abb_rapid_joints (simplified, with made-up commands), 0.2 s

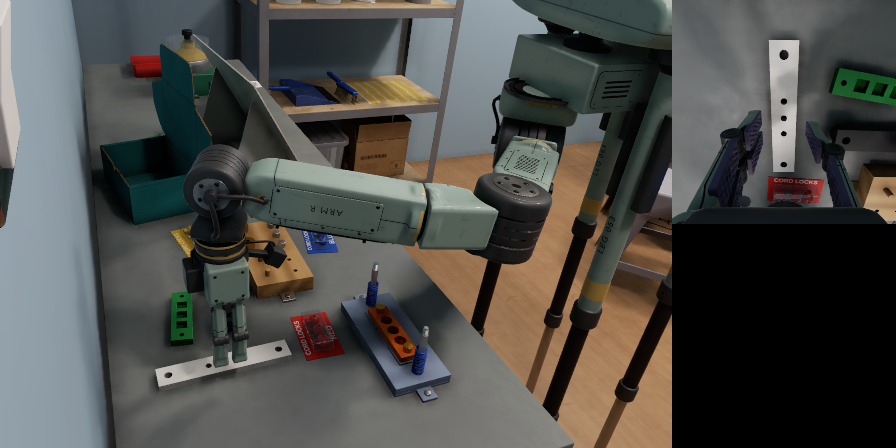R joints -53 95 85 74 86 96 156, 816 161 56, 0 0 -100, 4 -100 0, 50. Torso joints 568. Base. Camera 920 764 611, -34 -79 -51, -93 35 7
MoveAbsJ [-52.6,94.9,84.9,74.1,86.4,96.4,156.0], v10, fine, tool0;
g_MoveTo 50.1;
Set_torso [567.7];
Set_base [0.0,0.0,0.0];

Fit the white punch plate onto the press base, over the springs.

MoveAbsJ [-52.7,94.4,85.3,74.4,86.9,95.8,155.8], v40, fine, tool0;
Set_base [-0.1,0.0,0.0];
